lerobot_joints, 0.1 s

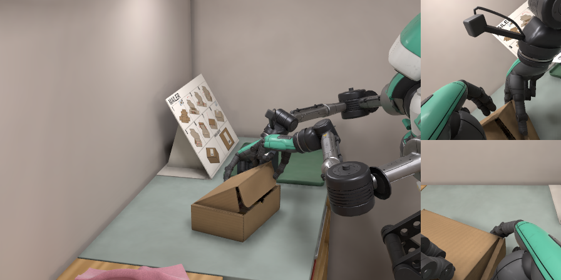R joints 70 56 -67 112 56 -49 87, 568 -92 74, 2 66 -75, 97 -21 -15, 96, tips 18 -13 123, 24 105 124, 7 107 125, -10 40 66, -22 39 60. L joints 87 34 -85 125 17 -72 76, 513 -47 137, 43 -17 -89, -82 33 -46, 52, tips 13 -5 125, 21 -73 125, 7 -72 125, -10 -40 63, -21 -39 57. Torso joints 178. Base. Camera 455 1573 736, 12 -94 -31, -99 -13 -1
{"right_j1.pos": 70.1, "right_j2.pos": 56.3, "right_j3.pos": -66.7, "right_j4.pos": 111.7, "right_j5.pos": 55.8, "right_j6.pos": -48.9, "right_j7.pos": 86.6, "right_grip.pos": 100, "right_thumb_x.pos": 17.6, "right_thumb_y.pos": -13.0, "right_thumb_z.pos": 122.9, "right_index_x.pos": 24.1, "right_index_y.pos": 104.9, "right_index_z.pos": 123.9, "right_middle_x.pos": 6.7, "right_middle_y.pos": 106.7, "right_middle_z.pos": 124.9, "right_ring_x.pos": -9.9, "right_ring_y.pos": 40.1, "right_ring_z.pos": 65.9, "right_little_x.pos": -21.6, "right_little_y.pos": 38.7, "right_little_z.pos": 59.7, "left_j1.pos": 87.1, "left_j2.pos": 34.5, "left_j3.pos": -84.9, "left_j4.pos": 125.2, "left_j5.pos": 16.5, "left_j6.pos": -72.2, "left_j7.pos": 76.2, "left_grip.pos": 54, "left_thumb_x.pos": 13.3, "left_thumb_y.pos": -5.1, "left_thumb_z.pos": 125.3, "left_index_x.pos": 21.0, "left_index_y.pos": -72.7, "left_index_z.pos": 125.3, "left_middle_x.pos": 6.6, "left_middle_y.pos": -71.7, "left_middle_z.pos": 124.7, "left_ring_x.pos": -10.1, "left_ring_y.pos": -40.2, "left_ring_z.pos": 63.4, "left_little_x.pos": -21.1, "left_little_y.pos": -38.9, "left_little_z.pos": 57.4, "t1.pos": 177.6, "forward.pos": 0.0, "left.pos": 0.0, "turn_left.pos": 0.0}

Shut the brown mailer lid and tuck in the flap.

{"right_j1.pos": 69.8, "right_j2.pos": 56.2, "right_j3.pos": -66.9, "right_j4.pos": 111.8, "right_j5.pos": 55.0, "right_j6.pos": -48.7, "right_j7.pos": 86.8, "right_grip.pos": 92, "right_thumb_x.pos": 12.8, "right_thumb_y.pos": -12.0, "right_thumb_z.pos": 122.9, "right_index_x.pos": 23.2, "right_index_y.pos": 95.9, "right_index_z.pos": 126.4, "right_middle_x.pos": 6.7, "right_middle_y.pos": 106.5, "right_middle_z.pos": 124.9, "right_ring_x.pos": -9.9, "right_ring_y.pos": 40.0, "right_ring_z.pos": 65.9, "right_little_x.pos": -21.4, "right_little_y.pos": 38.7, "right_little_z.pos": 59.8, "left_j1.pos": 88.4, "left_j2.pos": 33.1, "left_j3.pos": -84.1, "left_j4.pos": 122.2, "left_j5.pos": 21.9, "left_j6.pos": -71.9, "left_j7.pos": 73.8, "left_grip.pos": 51, "left_thumb_x.pos": 12.7, "left_thumb_y.pos": -8.2, "left_thumb_z.pos": 125.5, "left_index_x.pos": 20.9, "left_index_y.pos": -71.9, "left_index_z.pos": 125.2, "left_middle_x.pos": 6.1, "left_middle_y.pos": -71.0, "left_middle_z.pos": 124.3, "left_ring_x.pos": -10.3, "left_ring_y.pos": -40.2, "left_ring_z.pos": 63.0, "left_little_x.pos": -20.8, "left_little_y.pos": -38.9, "left_little_z.pos": 57.4, "t1.pos": 177.6, "forward.pos": -0.1, "left.pos": 0.0, "turn_left.pos": 0.0}
